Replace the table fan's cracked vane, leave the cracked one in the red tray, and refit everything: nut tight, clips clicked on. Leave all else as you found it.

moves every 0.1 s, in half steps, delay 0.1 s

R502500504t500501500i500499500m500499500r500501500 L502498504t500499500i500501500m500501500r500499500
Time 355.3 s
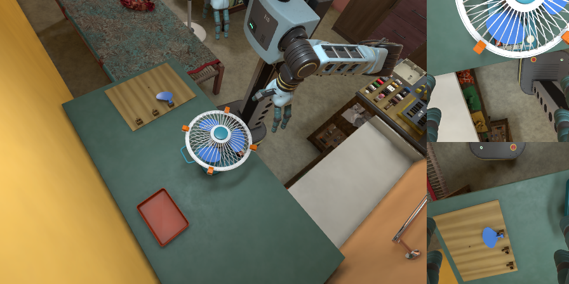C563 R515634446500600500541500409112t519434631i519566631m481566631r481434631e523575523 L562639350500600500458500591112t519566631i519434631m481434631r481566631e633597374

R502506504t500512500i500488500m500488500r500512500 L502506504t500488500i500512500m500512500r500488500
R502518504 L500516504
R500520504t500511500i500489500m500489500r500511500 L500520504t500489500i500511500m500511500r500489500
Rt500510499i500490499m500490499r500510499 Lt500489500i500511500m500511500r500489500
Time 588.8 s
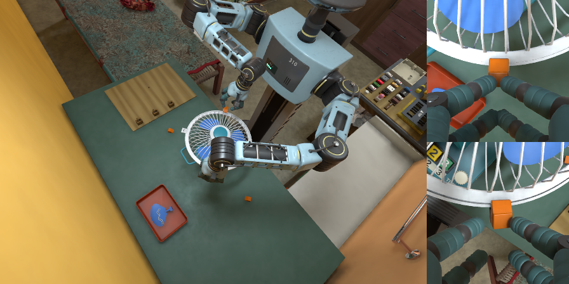C563 R537682387480598506404479520022t518480631i519519631m481518631r481482631e496618439 L518683305496600500598504480002t518510629i519491629m481495628r481505628e597630311

R494480503494500481500
R490482503493500475500e483508550
R488484503491500473500e484514552
R490488503494500479500
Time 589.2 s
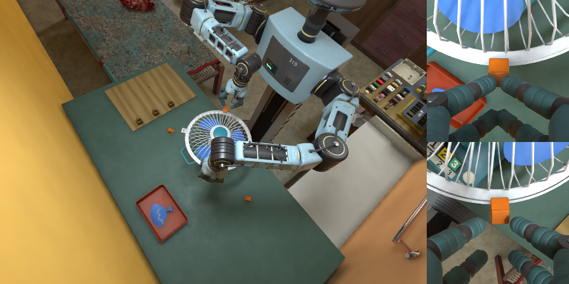C563 R536679387490599503403490521022t518481631i519519631m481518631r481482631e494619445 L518683305496600501598504480002t518510629i519491629m481495628r481505628e597630311

hold
hold
hold
R502510502500502500500t500505500i500495500m500496500r500504500
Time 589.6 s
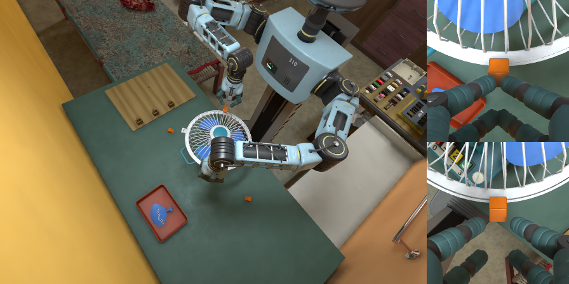C563 R535678388500600500402500521022t518481631i519519631m481518631r481482631e493621451 L518683305496600500598504480002t518510629i519491629m481495628r481505628e597630310

R502520502500504500500t500509497i500488496m500488496r500513496
R502526502t500504500i500496500m500496500r500504500
R502522502t500510496i500486494m500486494r500515494
R502514502t500498501i500503501m500502501r500498501
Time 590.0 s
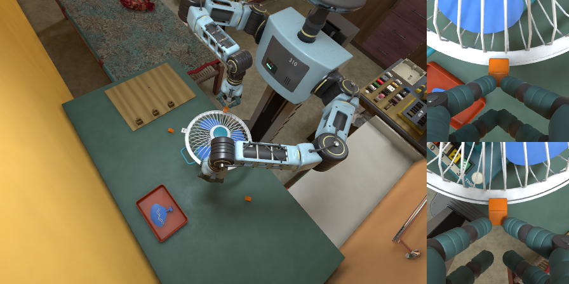C563 R535681388500600501403500522008t518488630i519512629m481511629r481489630e492622450 L518683305496600500598504480002t518510629i519491629m481495628r481505628e597630311

Ri500503502m500504502r500496502
Rr500493503
R500502502t500502501i500501503m500499502r500502501
R500504502500502500500i500500502
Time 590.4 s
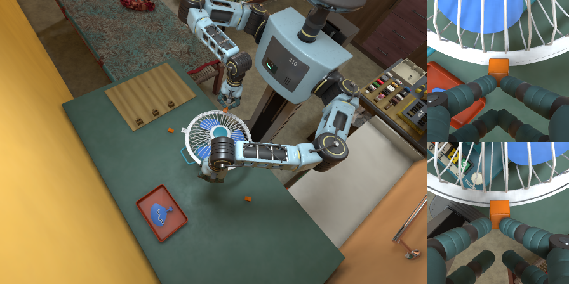C563 R535682388500600500403500522006t518487631i519509629m481513631r481488631e492622450 L518683305496600500598504480002t518510629i519491629m481495628r481505628e597630311

Rt500504500i500499502m500495500r500505500 L500498502
Rt501500500i500499502m500494500r500505500
Ri500498502m500494500
Rt500499500i500497501r500504500
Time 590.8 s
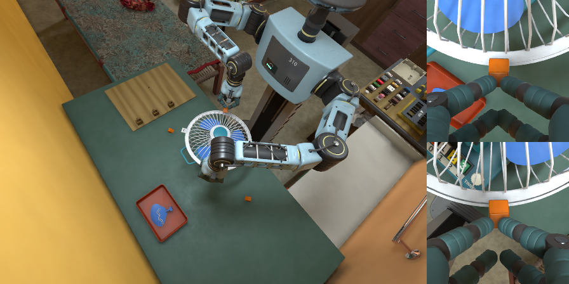C563 R535682388500600500403500523003t518489631i519508630m481509631r481492631e492622450 L518683305496600500598504480002t518510629i519491629m481495628r481505628e596630311

Rt500502499i500501500m500498499r500502499
Rt500514494i500484491m500480489r500520489 L502498500
Rt500526486i500469477m500465473r500535474
Rt500531479i500462466m500457460r500542461
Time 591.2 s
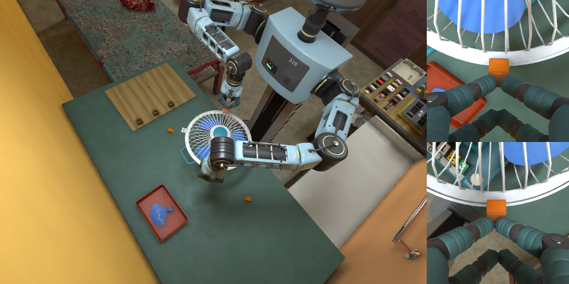C563 R535682388500600500403500523000t519490630i519504629m481506631r481494631e492622450 L518683305496600500598504480002t518510629i519491629m481495628r481505628e596630311

Rt500529480i500464467
Rm500459461
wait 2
R498498502
R498494502
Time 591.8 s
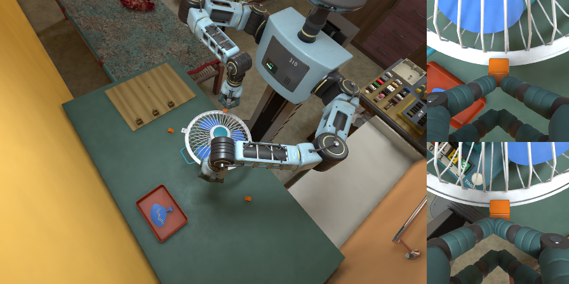C563 R536682388500600500403500523000t519493629i519502628m481505631r481496630e492623450 L518683305496600500598504480002t518510629i519491629m481495628r481505628e596630311

hold
R496496502
R496502502
R498506502
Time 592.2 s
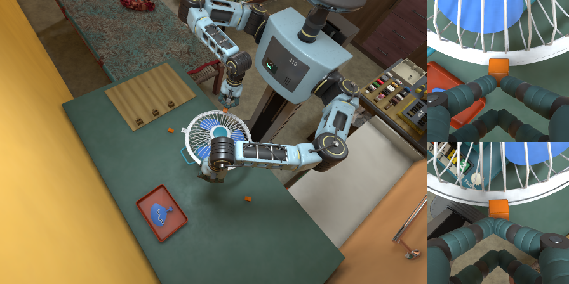C563 R535682388500600500403500523000t519493629i519502628m481505631r481496630e492622451 L518683305496600500598504480002t518510629i519491629m481495628r481505628e596630311

R498512502i500465468 L500504502
R498516502 L500510502
R498518502t500526482i500467471m500461465r500538466 L500514502
R498522502t500528480i500465468m500459461r500540462 L498520502
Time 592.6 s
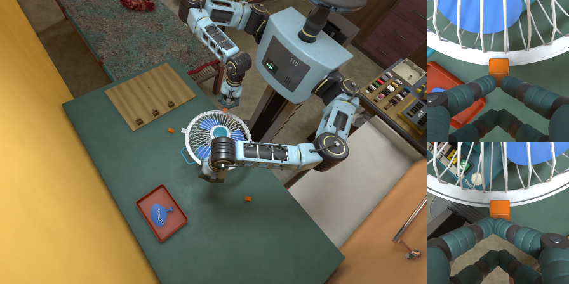C563 R535682388500600500403500523000t519493629i519501628m481505631r481496630e492623451 L518683305495600500598505480002t518510629i519491629m481495628r481505628e596630311

Rr500541462 L498520500
R496520502i500466470
Rt500496502i500504505m500499501r500500501 L498520500
Rt500506498i500494498m500486493r500513493
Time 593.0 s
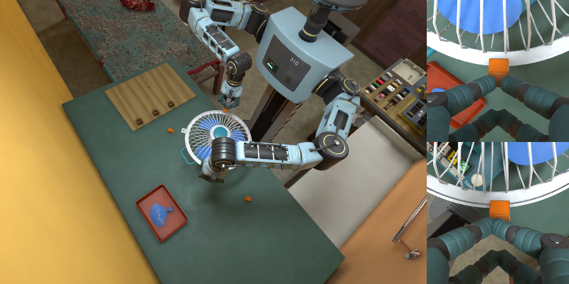C563 R535683388500600498403500523000t519492629i519500627m481505631r481496630e492623451 L518683305495600501598505480002t518510628i519491629m481495628r481505628e596630311

Rt500518490i500479486m500469478r500530479
R498518500t500529480i500468470m500457459r500542460
R496512500t500529481m500458460r500541461 L498512500
R496502500i500468472r500541462 L498506500
R496494500t499528482 L496504500
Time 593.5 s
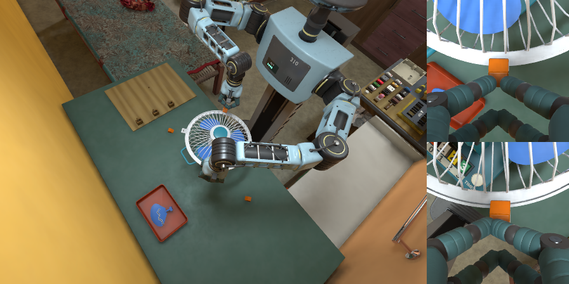C563 R535683388500600499403500523000t519491629i519499626m481505631r481496630e492624451 L518683305495600501598505480002t518510628i519491629m481495628r481505628e596630311

R496486500t499527482m500459461r500540463 L498502500
R498488502t499519489i500478483m500469475r500530476
Rt500501498i500502499m500495493r500505494
Rt500488502i500521504m500516500r500484500
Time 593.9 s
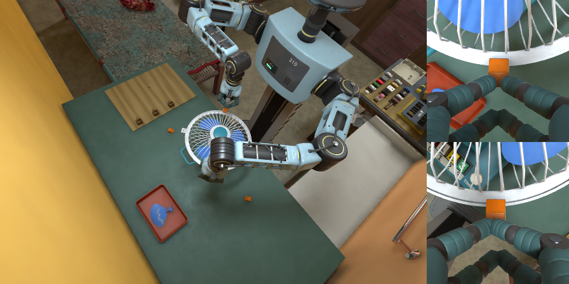C563 R534681388500600500403500523000t518491629i519500626m481505631r481495630e492623451 L518683305496600501598504480002t518510629i519491629m481495628r481505628e596630311

Rt500486503i500523505m500518501r500482502
Rt500488502i500519504r500483502
hold
Rt500498500
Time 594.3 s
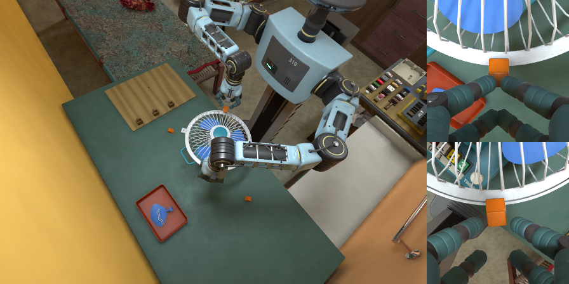C563 R535681388500600500403500523027t518478631i519521631m481521631r481479631e492623451 L518683305496600501598504480002t518510629i519491629m481495628r481505628e596630311

hold
hold
R502510500500492500500
R500518500500484500500
R500524500500484500500
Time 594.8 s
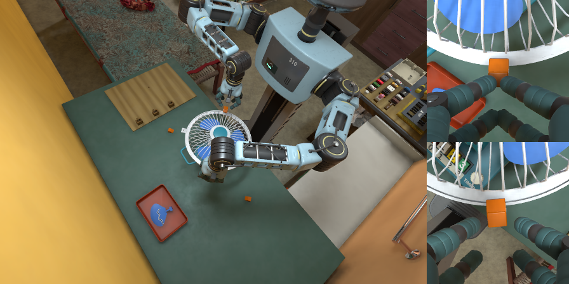C563 R535682388500600500402500521030t518476631i519523631m481523631r481476631e492623451 L518683305496600501598504480002t518510629i519491629m481495628r481505628e597630310

R500524502
R502518502
hold
hold
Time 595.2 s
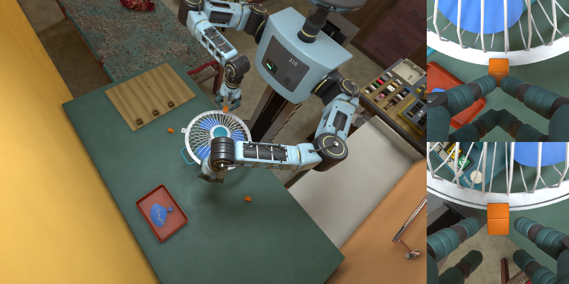C563 R535686388500600500401500515030t518476631i519523631m481523631r481476631e492625450 L518683305496600501598504480002t518510629i519491629m481495628r481505628e597630310

Rt500505500i500496500m500495500r500504500
hold
Rt500505500i500496500m500495500
Rt500505500i500496500m500495500r500504500
Rt500505500i500496500m500495500r500504500
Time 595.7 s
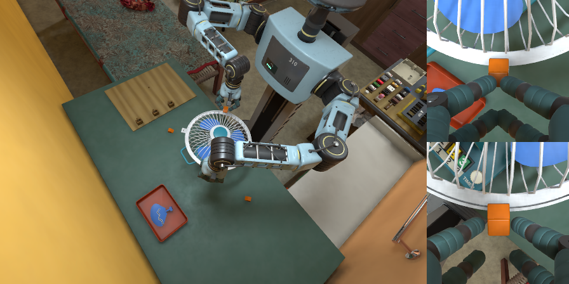C563 R535686388500600500401500515022t518481631i519520631m481519631r481480631e492625450 L518683305496600501598504480002t518510629i519491629m481495628r481505628e597630310

Rt500505500i500496500m500495500r500504500
Rt500501500i500501500m500495500r500504500
Rm500495500r500504501
Rt500499500m500495500r500504501
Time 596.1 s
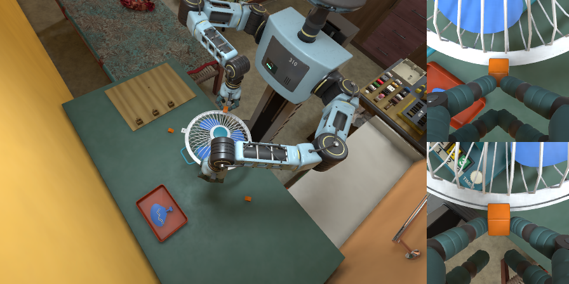C563 R535686388500600500401500515017t518485631i519518631m481513631r481484631e492625450 L518683305496600501598504480002t518510629i519491629m481495628r481505628e597630310

Rm500495500r500504500
Rm500495500r500506500
Rm500495500r500506500
Rr500505500
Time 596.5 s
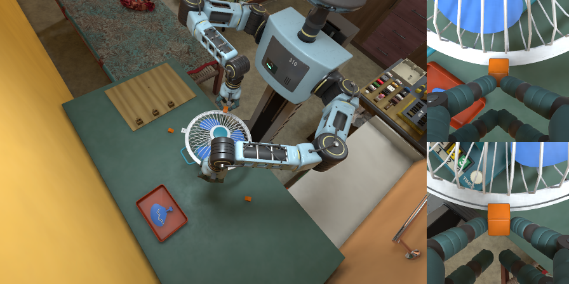C563 R535686388500600500401500515019t518484631i519519631m481508631r481489631e492625450 L518683305496600501598504480002t518510629i519491629m481495628r481505628e597630310

Rr500505500
Rt500514495i500481493m500482490r500518490
Rt500525487i500464480m500466475r500534476
Rt500532479i500455467m500458460r500542461
Rt500531480
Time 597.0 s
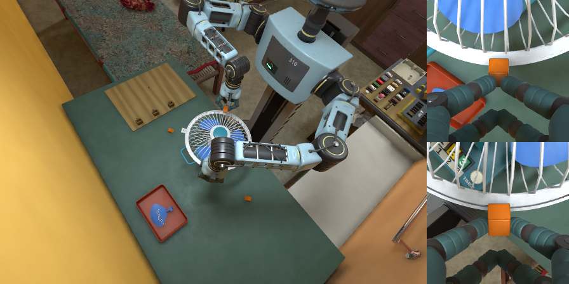C563 R535686388500600500401500515013t518487630i519516630m481504631r481494631e492625450 L518683305496600501598504480002t518510629i519491629m481495628r481505628e597630310

L500502502
Rt500529482r500540463
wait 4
R498500502
hold
hold
R498498502 L500498502
R498496502 L500496502
hold
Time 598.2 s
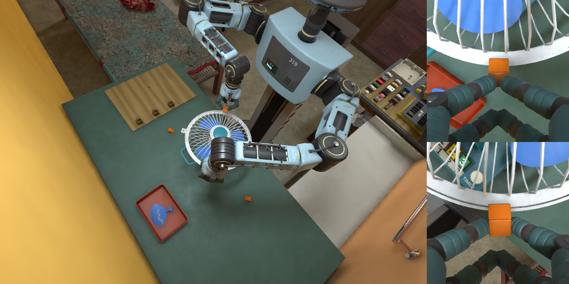C563 R535686388500600500401500515012t518488630i519516630m481504630r481495630e492625451 L518683305496600501598504480002t518510629i519491629m481495628r481505628e596630311

hold
Ri500456466
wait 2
R500490502 L500498502
R500482502 L500500502
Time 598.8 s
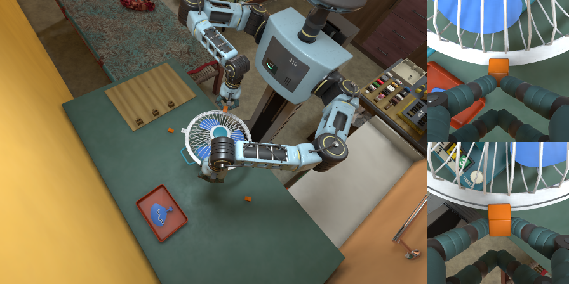C563 R535685388500600500401500515012t518488630i519516630m481504630r481495630e492625451 L518683305496600500598504480002t518510629i519491629m481495628r481505628e596630311

R503474510500502504500
R506474517503506506500
R509478523503510508500
R509484523503510506500e504480504
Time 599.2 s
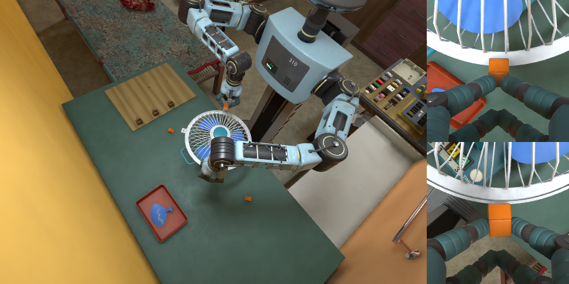C563 R535682389498600501401498516012t518488630i519516630m481504630r481495630e492623451 L518683305496600500598504480002t518510629i519491629m481495628r481505628e597630311

R508490517502508504500
hold
hold
hold
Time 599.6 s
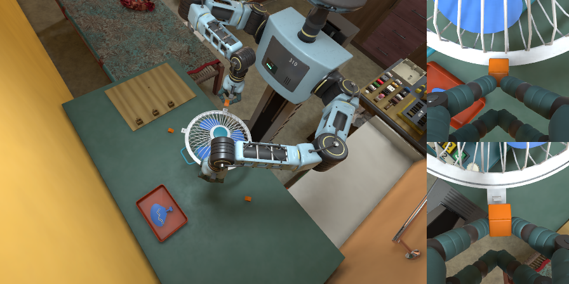C563 R536680392496600502402495521012t518488630i519516630m481504630r481495630e492620452 L518683305496600500598504480002t518510629i519491629m481495628r481505628e597630311

R499506488
R495514476
R495520474
R498520484
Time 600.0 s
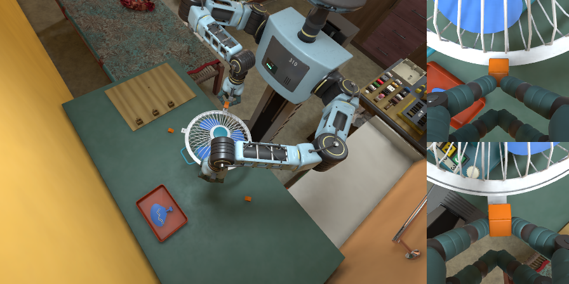C563 R535681389496600503402495522012t518488630i519516630m481504630r481495630e493621450 L518683305496600500598504480002t518510629i519491629m481495628r481505628e597630311

R499520494t501528483i499456465
R500518500
hold
hold
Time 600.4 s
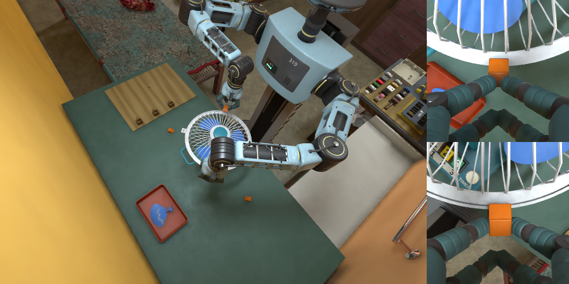C563 R535685388496600503402495521012t519488630i519516630m481504630r481495630e493622448 L518683305496600500598504480002t518510629i519491629m481495628r481505628e597630310

hold
hold
R500504500
R500510500 L500502502
R500514502 L500504502
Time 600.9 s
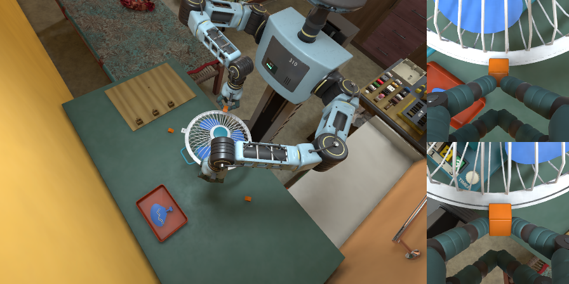C563 R535685388496600502402495521012t519488630i519516630m481504630r481495630e493623448 L518683305496600500598504480002t518510629i519491629m481495628r481505628e597630311

R500514502 L500508502
R500514502 L500512502
R500516502 L500516502
R500516502 L500518502
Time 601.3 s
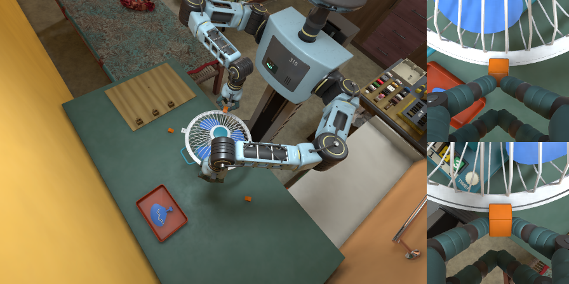C563 R535687388495600502402495521012t519488629i519516630m481504630r481495630e493623448 L518683305495600501598505480002t518510629i519491629m481495628r481505628e596630311

Rt499529482i500457468
hold
hold
R498510500504500498500 L500510500
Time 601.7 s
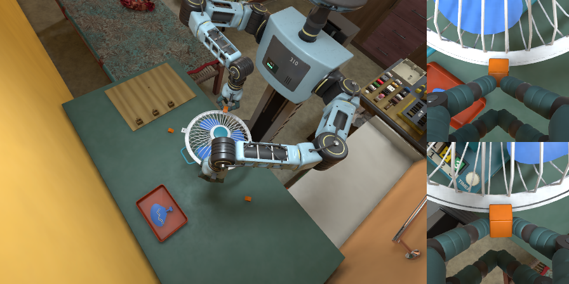C563 R536687388495600501402495521012t518489629i519516630m481504630r481495630e492624448 L518683306495600501598505480002t518510628i519491629m481495628r481505628e596630311

R498506500 L500506500
R498500500 L500500500
R498498502 L500498500e500488502
R498498502 Le498488502
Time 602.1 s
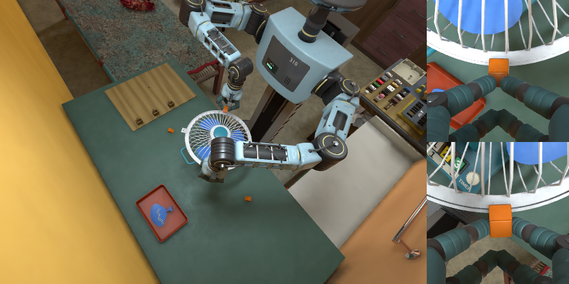C563 R535686388496600502402496521012t518488629i519516630m481504630r481495630e493624448 L518683305496600501598504480002t518510629i519491629m481495628r481505628e596630311

hold
hold
hold
R500498502
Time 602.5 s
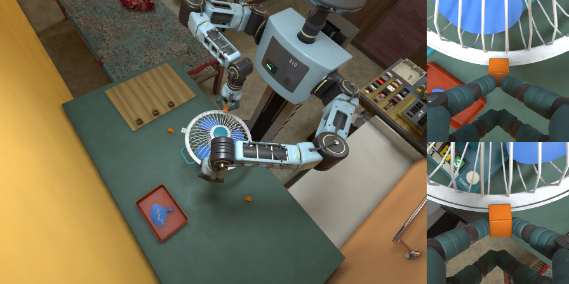C563 R535686388496600502402496521012t518488629i519516630m481504630r481495630e493624448 L518683305496600501598504480002t518510629i519491629m481495628r481505628e596629311

R500496502
hold
hold
hold
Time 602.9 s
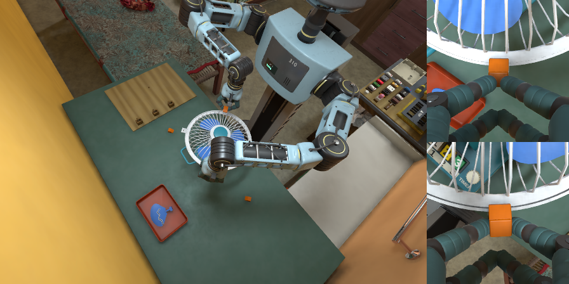C563 R535686388496600503402496521012t518488629i519516630m481504630r481495630e493624448 L518683305496600501598504480002t518510629i519491629m481495628r481505628e596629311

R500490500
R500484502 L500500500
R500490502
R500504502
R500516502
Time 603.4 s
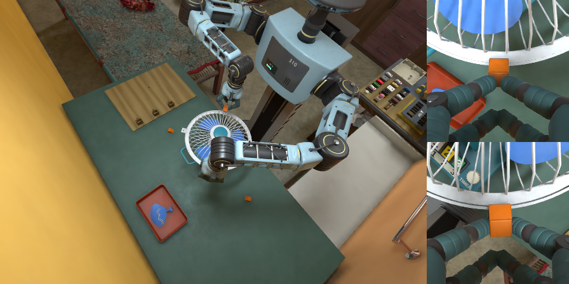C563 R535684388496600502402496521012t518488629i519516630m481504630r481495630e493623448 L518683305496600501598504480002t518510629i519491629m481495628r481505628e596629311

R500518500t501523487i500464478m500466473r500533474
R500514502t500508497i500486495m500487493r500513493
Rt500499500i500501500m500501500r500499500
Rt500497500i500503500m500503500r500497500
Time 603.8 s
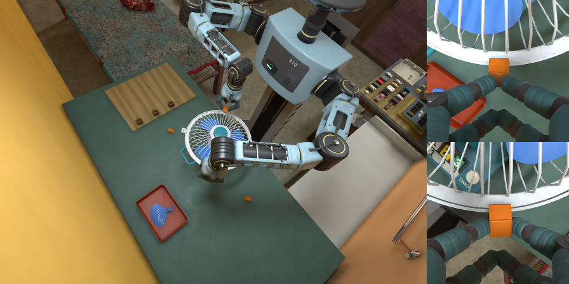C563 R535686388496600503402496521013t518488629i519517630m481504630r481494631e493624448 L518683305496600501598504480002t518510629i519491629m481495628r481505628e596629311

Rt500496500i500505500m500505500r500495500
Rt500492501i500508500m500514500r500488500
Rt500491501i500506500
Rt500496501i500501500r500491500
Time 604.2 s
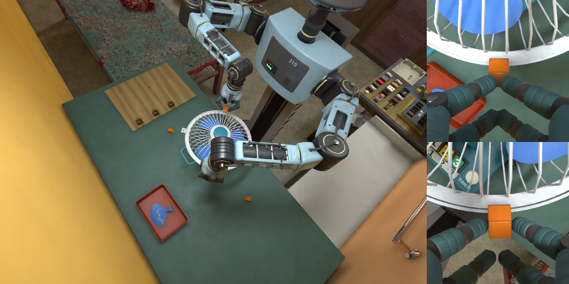C563 R535687388496600503402496521023t518483630i519522630m481510631r481489631e492624448 L518683305496600501598504480002t518510629i519491629m481495628r481505628e596629311

R500498500t500500501i500497501m500505500
R500486500
R500474500e502484502
R498468502498498496500e500484514
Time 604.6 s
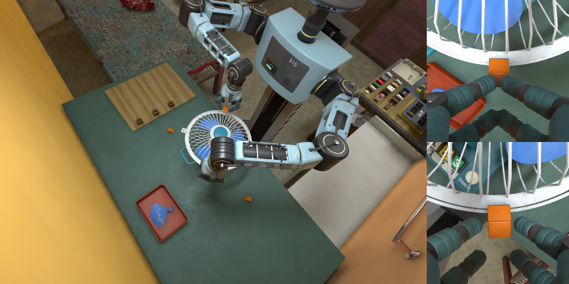C563 R535686388496600503402496521027t518479631i519522631m481520631r481480631e493624448 L518683305496600501598504480002t518510629i519491629m481495628r481505628e596629311

R496468502495498492500i500499500
R496478502495498492500
R498488502
hold
